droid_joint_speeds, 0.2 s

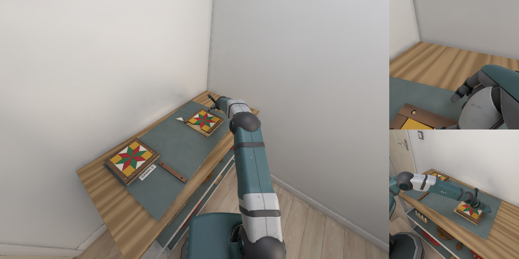R joints -4 56 61 18 56, 853 95 77, 30 52 -80, 79 -61 -10, 29, tips 15 16 124, 15 77 126, 6 43 74. Torso joints 546. Base. Camera 21 178 680, 71 4 -71, 6 -100 0

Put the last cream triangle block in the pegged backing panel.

[0.00, -0.03, 0.05, -0.02, 0.00, 0.70, 0.000, 0.000, 0.000, 0.000, 0.000, 0.000, 0.000, 0.000, 0.000, 0.000, -0.021, 0.000, -0.04]
